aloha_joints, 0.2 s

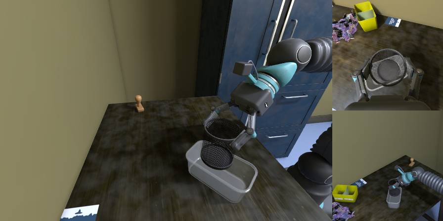R joints -3 -11 100 21 44 152, 567 85 158, 71 29 -64, 38 -93 1, 79. Torso joints 136. Camera 715 346 394, -9 -85 -52, -99 12 -3
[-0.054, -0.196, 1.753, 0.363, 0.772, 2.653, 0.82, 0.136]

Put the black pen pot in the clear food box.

[-0.066, -0.200, 1.771, 0.356, 0.754, 2.661, 0.76, 0.136]
